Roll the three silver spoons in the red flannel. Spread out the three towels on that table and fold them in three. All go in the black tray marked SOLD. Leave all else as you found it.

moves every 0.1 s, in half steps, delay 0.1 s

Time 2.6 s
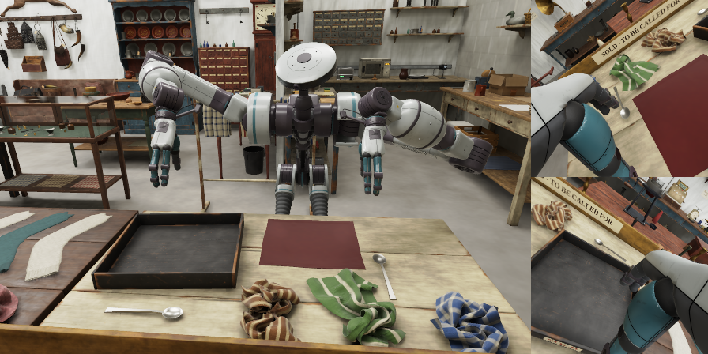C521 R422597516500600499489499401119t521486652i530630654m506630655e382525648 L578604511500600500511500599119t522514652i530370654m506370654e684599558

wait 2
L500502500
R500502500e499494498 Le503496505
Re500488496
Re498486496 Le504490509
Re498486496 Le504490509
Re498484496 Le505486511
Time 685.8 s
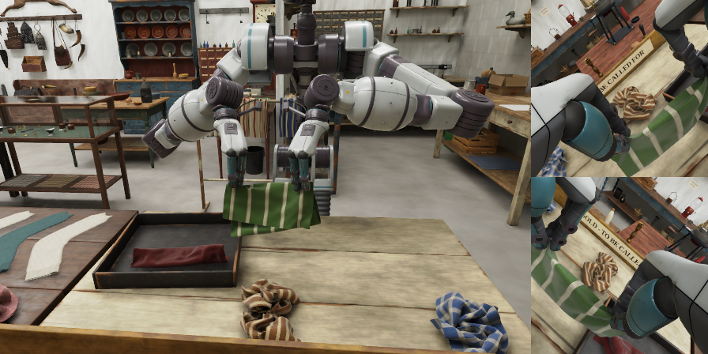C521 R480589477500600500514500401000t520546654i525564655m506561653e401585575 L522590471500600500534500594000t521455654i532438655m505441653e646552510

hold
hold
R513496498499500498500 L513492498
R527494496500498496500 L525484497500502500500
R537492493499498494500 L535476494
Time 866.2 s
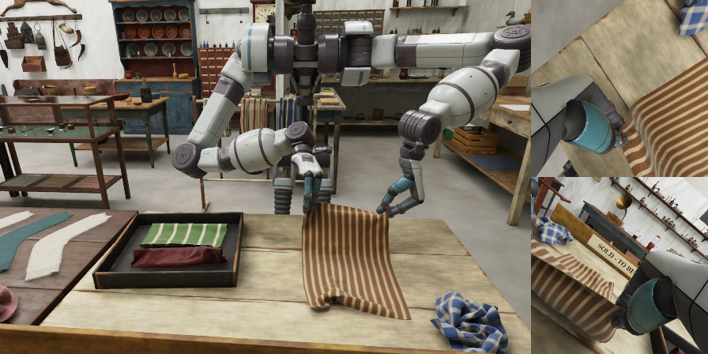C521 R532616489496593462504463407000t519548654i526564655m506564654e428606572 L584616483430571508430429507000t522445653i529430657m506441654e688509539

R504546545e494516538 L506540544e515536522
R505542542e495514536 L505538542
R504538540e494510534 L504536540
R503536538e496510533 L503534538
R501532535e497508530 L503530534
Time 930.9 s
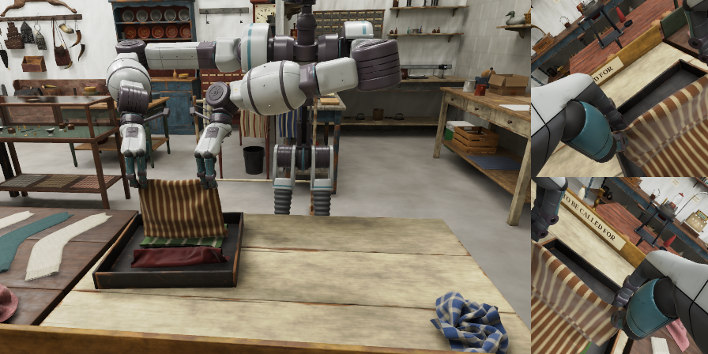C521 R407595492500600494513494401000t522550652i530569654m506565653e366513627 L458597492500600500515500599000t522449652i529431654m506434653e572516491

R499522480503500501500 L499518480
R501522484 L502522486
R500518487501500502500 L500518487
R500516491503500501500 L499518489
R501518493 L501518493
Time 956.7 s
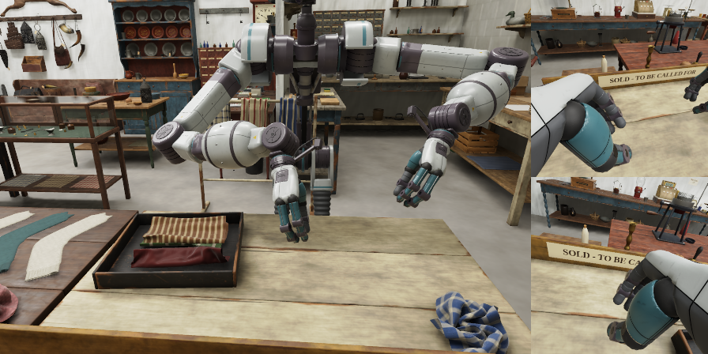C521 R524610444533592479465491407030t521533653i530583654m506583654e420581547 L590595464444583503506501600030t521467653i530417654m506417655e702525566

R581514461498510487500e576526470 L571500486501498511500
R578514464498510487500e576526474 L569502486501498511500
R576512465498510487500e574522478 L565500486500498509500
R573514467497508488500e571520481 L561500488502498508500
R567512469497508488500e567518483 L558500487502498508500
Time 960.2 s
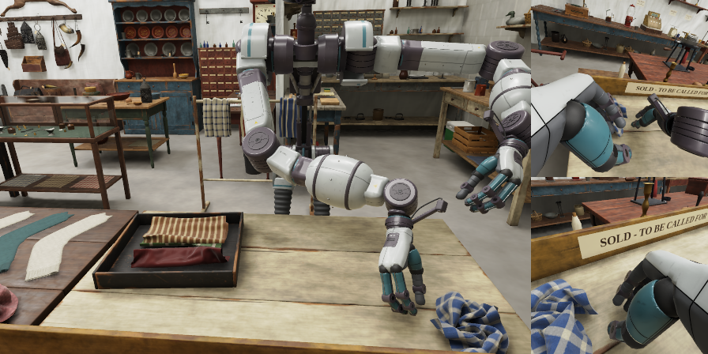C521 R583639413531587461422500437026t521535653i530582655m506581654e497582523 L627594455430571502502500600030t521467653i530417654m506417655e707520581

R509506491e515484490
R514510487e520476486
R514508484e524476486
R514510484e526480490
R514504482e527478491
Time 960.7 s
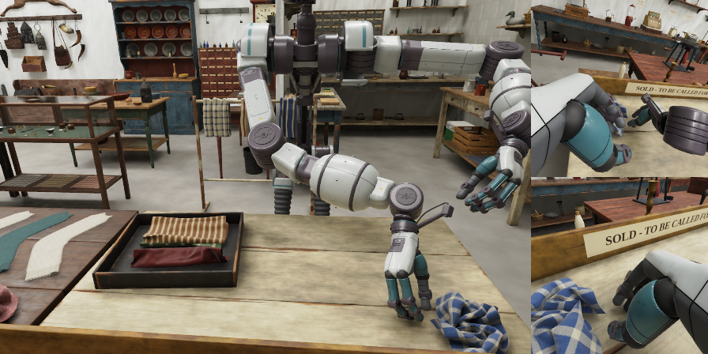C521 R586641410532586461422500437026t521535653i530582655m506581654e501578521 L627594455430571502502500600030t521467653i530417654m506417655e707520581

R516502483e531478491
R515500481e534476492
R517502481e537476493
R516500479e539476494
R514502482e536478496
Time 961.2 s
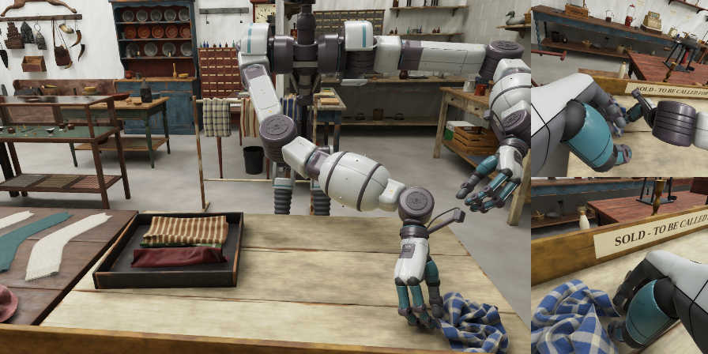C521 R590642405532586461422500437026t521535653i530582655m506581654e510572519 L627594455430571501502500600030t521467653i530417654m506417655e707520581

R511502486e530482497
Re517490498
R501500497m500501501
hold
hold
R504502498t500501501i500497500m500499501
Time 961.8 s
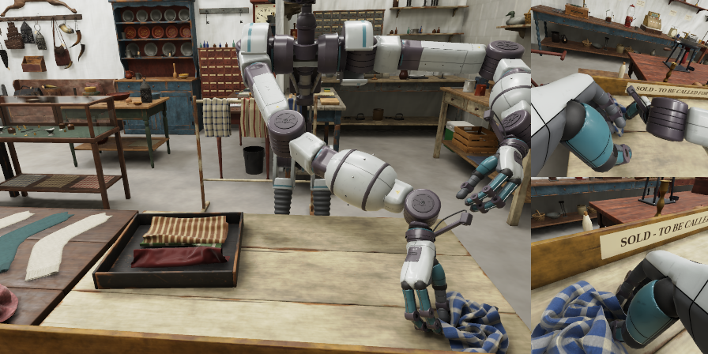C521 R592642402531587461422500437026t521535653i530582655m506581654e516568519 L627594455430571501502500600030t521467653i530417654m506417655e707520581

R505504496t500504500i500494500m500496500
R505504497t500505500m500495500
R504504498t500506500i500494500m500495500
Rt500505500i500494500m500496500
Rt500504500i500494500m500496501
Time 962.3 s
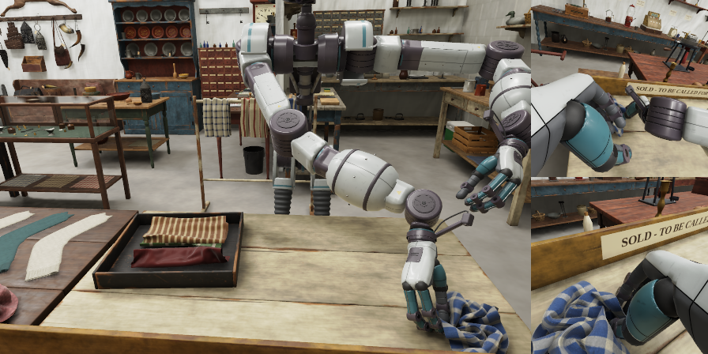C521 R592642402531587461422499437016t521539653i530576655m506576654e518567519 L627594455430571501502500600030t521467653i530417654m506417655e707520581

Rt500505500i500494500m500496501
Rt500505500i500494500m500496501
Rt500505500i500493500m500495500
Rt500505500i500493500m500494500
Rt500505500i500494499m500495500
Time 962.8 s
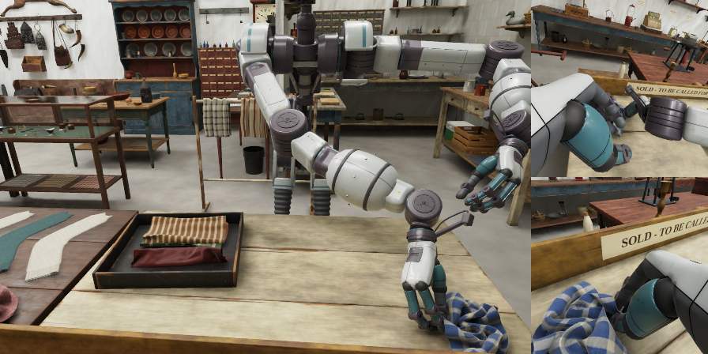C521 R592642402531587461422499437003t521546653i530568655m506571655e518567519 L627594456430571501502500600030t521467653i530417654m506417655e707520581

Rt500506499m499495500
Rt500503499m499495500
Rm500495500
Rt501510497i499492497m500500499
R503498501t502519494i499486495m501498498
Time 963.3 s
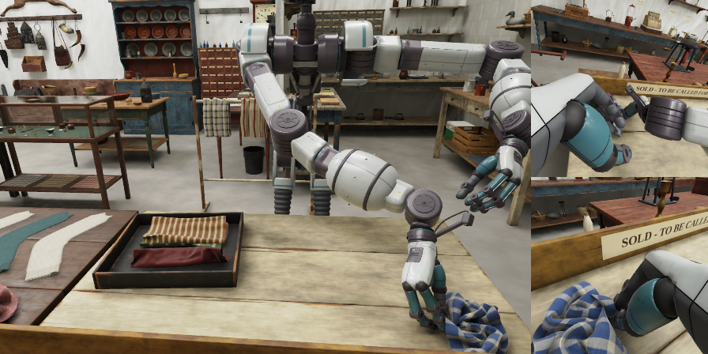C521 R592642402531586461422499437000t521546654i530565656m506562654e518567519 L627594455430571501502500600030t521467653i530417654m506417655e707520581

R503488501t503527490i498481492m500496496
R501476502m500495497
R499468503t502518494i500486495m500497499
R498464505t504514496i504488496m501499500
R498460505
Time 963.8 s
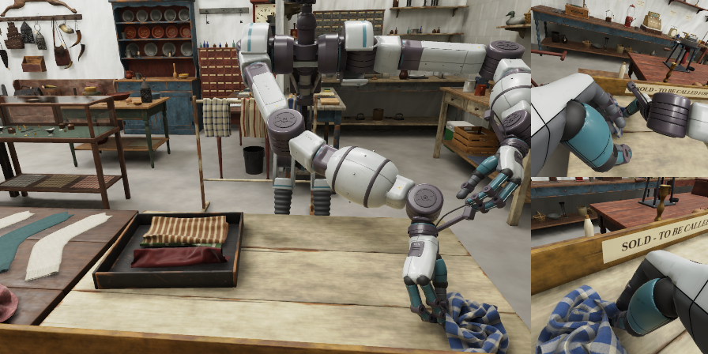C521 R593638402531586461422500437000t519549653i525565655m505563653e515566518 L627594455430571501502500600030t521467653i530417654m506417655e707520581

R498456505501500502500t502516495i501488496
R498448505502498504500t502515495i500490496e471480481
R493438508500494504500e460476477
R489430510499490507500t502517495i499487496m500498499e454474478
R485418510499486512500t502519494i499485495m500496498e452466479
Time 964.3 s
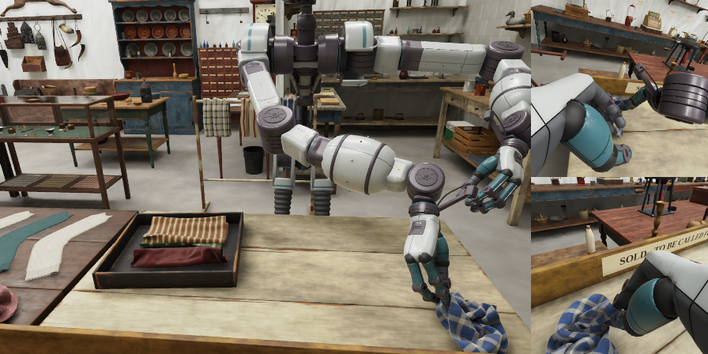C521 R592624404530587461424498436000t521548654i530565655m506564654e507563513 L627594455430571502502500600030t521467653i530417654m506417655e707520581

R483416515500484513500t502521493i499484494e447462479
R478412515501482515500t503524491i499483493m500495497e444458476
R476408514499480516500t503526490i499481492m500494497e442452477
R475410517500478518500t503527490i499480492e444450481
R473408518500478518500e445448482
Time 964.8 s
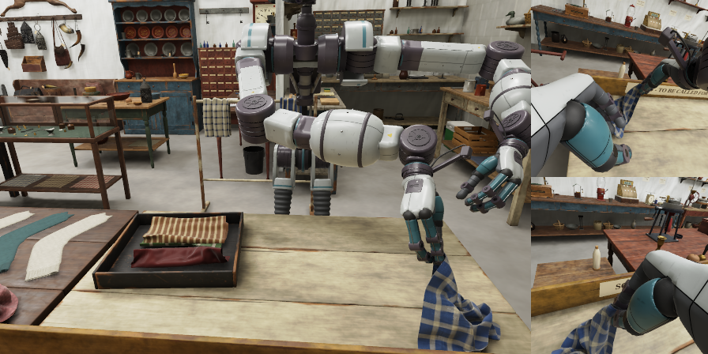C521 R586601408524590464435488425000t520549654i529565655m506563654e492552508 L627594455430571502502500600030t521467653i530417654m506417655e707520581

R471414518499480516500t504526490e448450485
R472422516499480516500m501494497e450452489
R470426517499482516500e451452490
R467436518500484513500e450456493
R460438519500484513500t503524491i498483493e445458496
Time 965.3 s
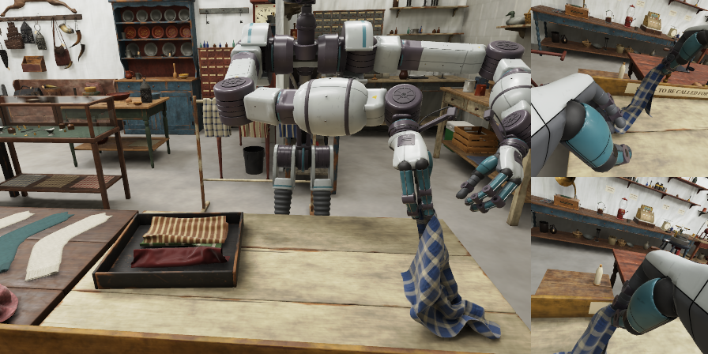C521 R578578413516593466453477415000t520549654i530563655m506563654e478538504 L627594455429571501502500600030t521467653i530417654m506417655e707520581

R452434521500484513500t504526489i498481492e438454501
R447438524500482513500e433456504
R442438523500482513500e430456507
R439442525501482515500e429458510
R436440524500484513500i497483493e426456513
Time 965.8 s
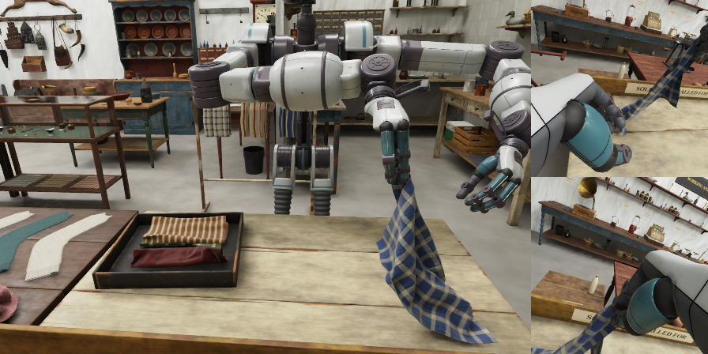C521 R565561420509594467470471409000t521549654i532562655m506563654e460527505 L627594455430571502502500600030t521467653i530417654m506417655e707520581

R436442524500484513500
R436446524500484513500
R437448526500484513500
R439454525500486513500e434462525
R444458523499486512500e442462526
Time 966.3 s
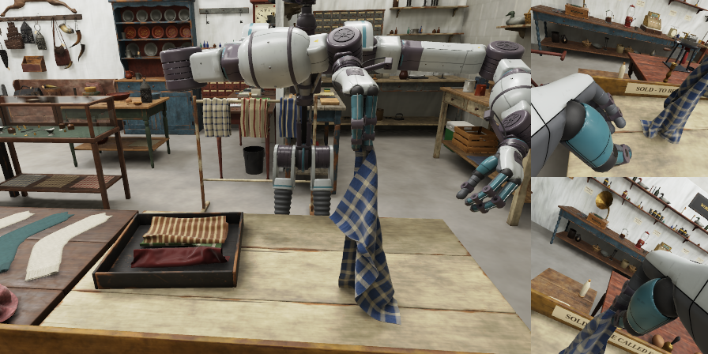C521 R550547426503594467487467406000t520549653i530562655m506563653e441517510 L627594455429571501502500600030t521467653i530417654m506417655e707520581

R451460517500488509500e448470525
R457466516502490508500e455476522
R462472514502492508500t504521493i499486494m500496498
R474478510501494506500t503514496i499491497m500498499
R488488503
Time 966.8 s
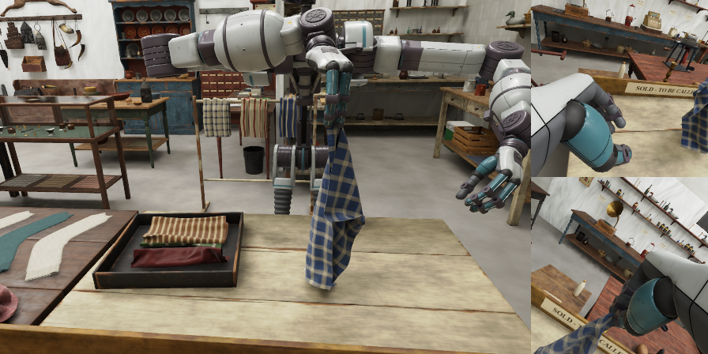C521 R535536433497594466502466406000t519549653i530562655m506563653e428509516 L627594455430571502502500600030t521467653i530417654m506417655e707520581

R498498501t503514496
R502500499500500500500
hold
hold
hold
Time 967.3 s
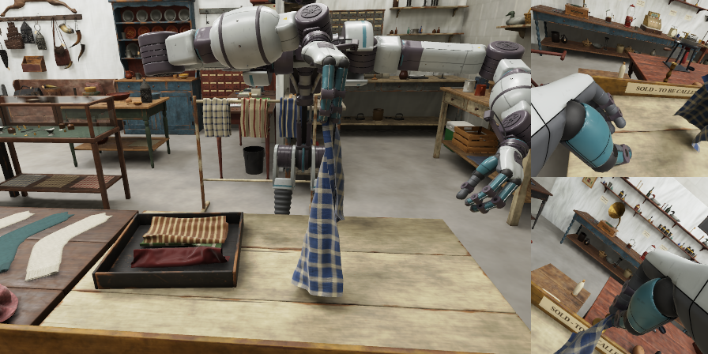C521 R533535433496594466504466406000t519549654i530563655m506564654e426508517 L627594455430571501502500600030t521467653i530417654m506417655e707520581

hold
hold
hold
hold
hold
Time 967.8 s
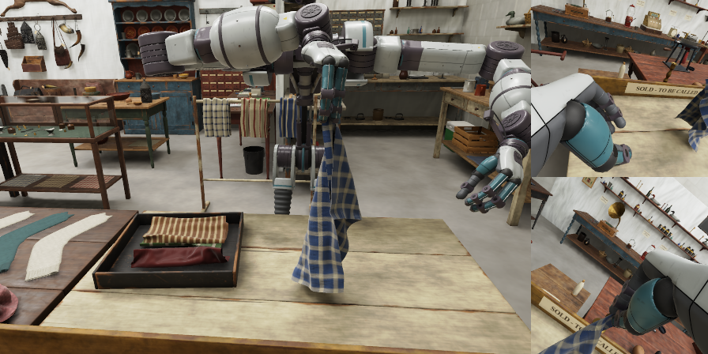C521 R533534433496594466504466406000t519549654i530563655m506564654e426508517 L627594455430571501502500600030t521467653i530417654m506417655e707520581

hold
hold
hold
hold
hold
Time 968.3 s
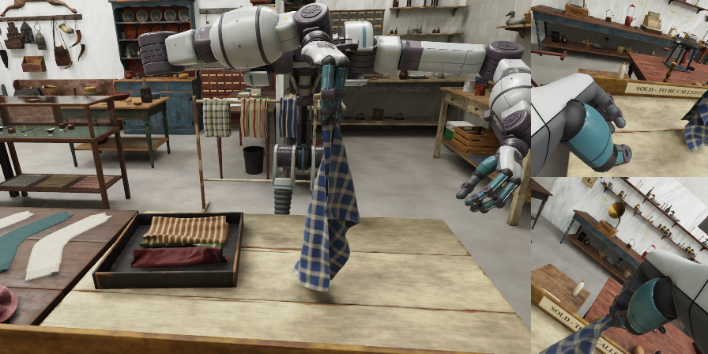C521 R533534433496594466504466406000t519549654i530563655m506564654e426508517 L627594455430571501502500600030t521467653i530417654m506417655e707520581

hold
hold
hold
hold
hold
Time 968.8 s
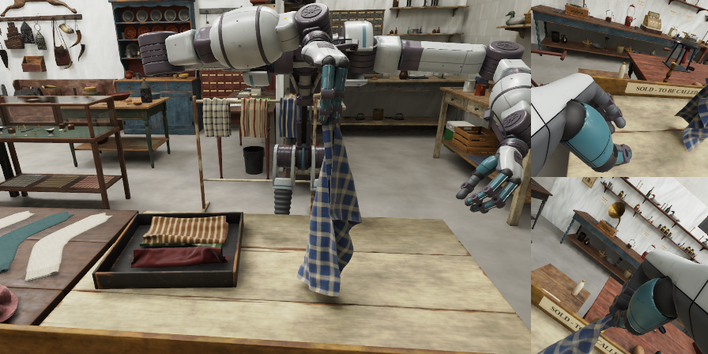C521 R533535433496594466504466406000t519549654i530563655m506564654e426508517 L627594455430571501502500600030t521467653i530417654m506417655e707520581

hold
hold
hold
hold
hold
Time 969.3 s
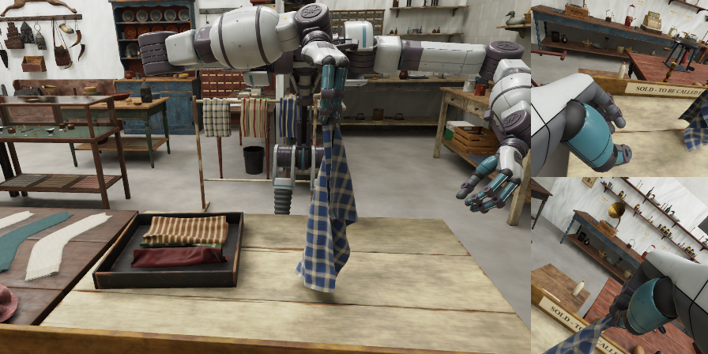C521 R533535433496594466504466406000t519549654i530563655m506564654e426508517 L627594455430571501502500600030t521467653i530417654m506417655e707520581

hold
hold
hold
hold
hold
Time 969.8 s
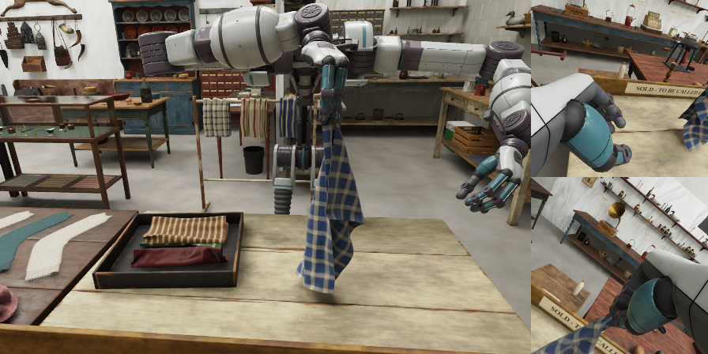C521 R533535433496594466504466406000t519549654i530563655m506564654e426508517 L627594455430571501502500600030t521467653i530417654m506417655e707520581

hold
hold
hold
hold
hold
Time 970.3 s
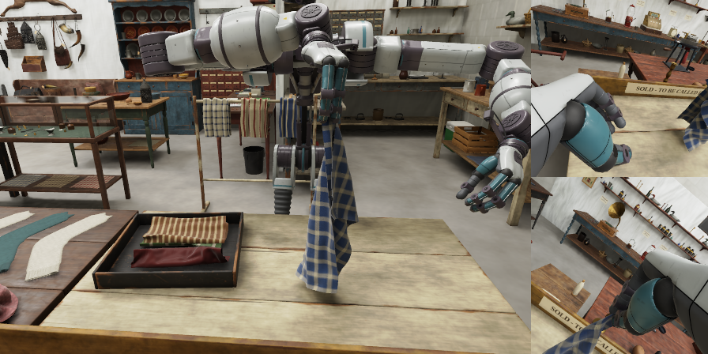C521 R533535433496594466504466406000t519549654i530563655m506564654e426508517 L627594455430571501502500600030t521467653i530417654m506417655e707520581

hold
hold
hold
hold
hold
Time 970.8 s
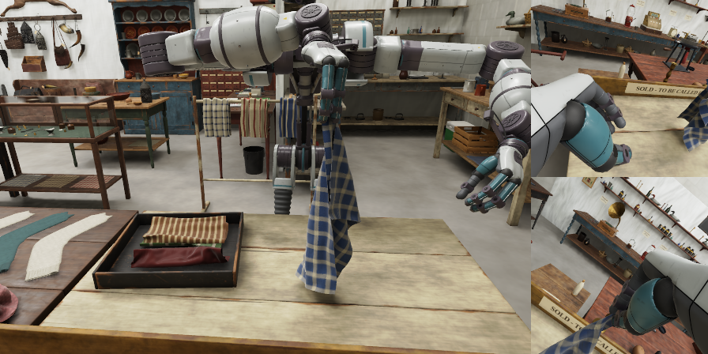C521 R533535433496594466504466406000t519549654i530563655m506564654e426508517 L627594455430571501502500600030t521467653i530417654m506417655e707520581

hold
hold
hold
hold
hold
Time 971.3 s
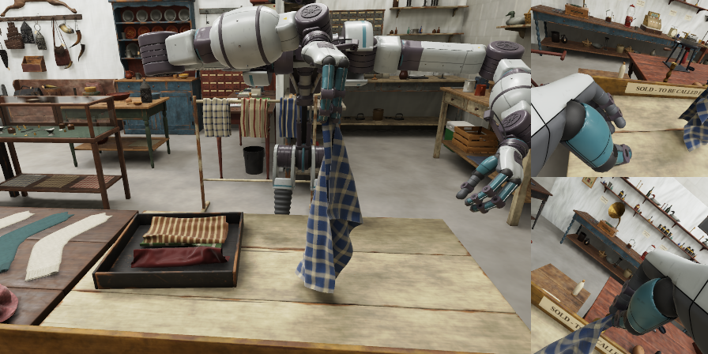C521 R533535433496594466504466406000t519549654i530563655m506564654e426508517 L627594455430571501502500600030t521467653i530417654m506417655e707520581

hold
hold
hold
hold
hold
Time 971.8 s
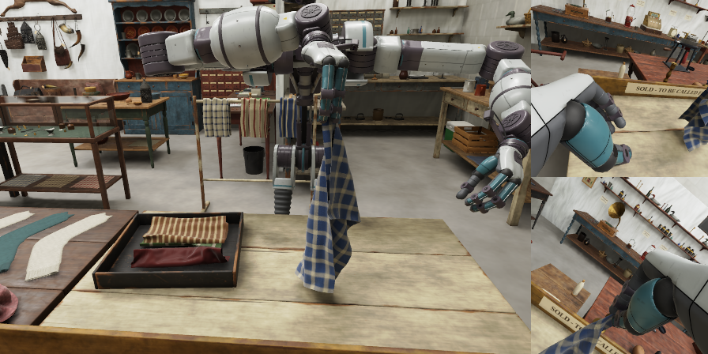C521 R533535433496594466504466406000t519549654i530563655m506564654e426508517 L627594455430571501502500600030t521467653i530417654m506417655e707520581

hold
hold
hold
hold
hold
